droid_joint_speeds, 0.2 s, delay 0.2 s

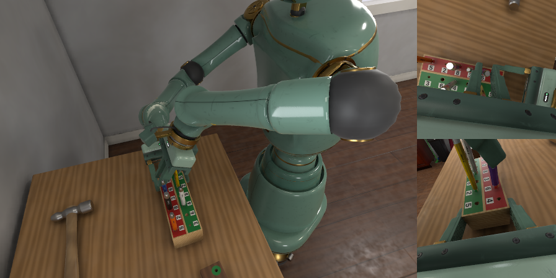R joints 71 1 -65 69 -96 53 -66, 534 202 33, -4 92 -39, 100 4 0, 70. L joints -33 137 42 119 -116 61 -120, 557 237 107, 49 2 -87, 4 -100 1, 16. Torso joints 233. Camera 540 654 620, -17 -69 -70, -96 28 -4

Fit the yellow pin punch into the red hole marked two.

[0.00, 0.00, 0.00, 0.00, 0.00, 0.00, 0.01, 0.46, 0.44, -0.09, -0.01, 0.25, 0.05, 0.17, 0.00, 0.85, 0.000]
